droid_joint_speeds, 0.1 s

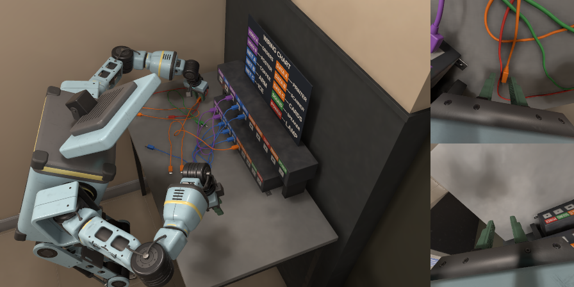R joints 129 47 -91 114 84 -86 68, 515 -203 193, 35 1 -94, 1 100 1, 34. L joints 107 73 -93 85 75 -72 68, 526 564 28, 19 19 -96, -79 61 -4, 30. Torso joints 426. Base. Camera 388 -999 1388, 9 67 -74, 99 -13 1

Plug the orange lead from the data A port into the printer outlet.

[0.00, 0.00, 0.00, 0.00, 0.00, 0.00, 0.00, 0.69, -0.05, -0.03, 0.10, -0.37, 0.50, -0.03, -0.43, 0.73, 0.000, 0.000, 0.000, 0.00]
